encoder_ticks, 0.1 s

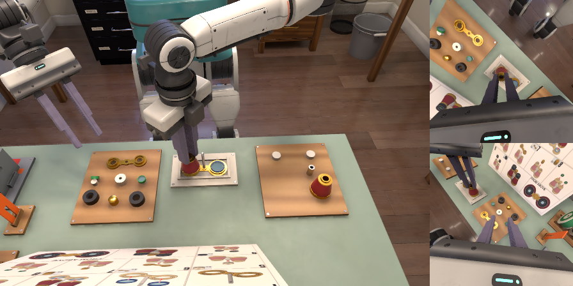R joints 18 48 -12 129 -120 84 4, 464 -209 117, 49 38 -79, 62 -79 0, 35. L joints 85 7 -90 73 -94 88 -68, 498 -5 67, 0 1 -100, -72 70 1, 18. Torso joints 340. Base. Camera 890 24 559, -64 5 -76, 11 99 -3
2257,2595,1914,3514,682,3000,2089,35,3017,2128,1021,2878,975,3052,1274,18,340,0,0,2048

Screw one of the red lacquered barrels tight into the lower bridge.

2257,2595,1914,3514,683,3000,2089,35,3016,2130,1021,2883,970,3048,1277,33,340,0,0,2048
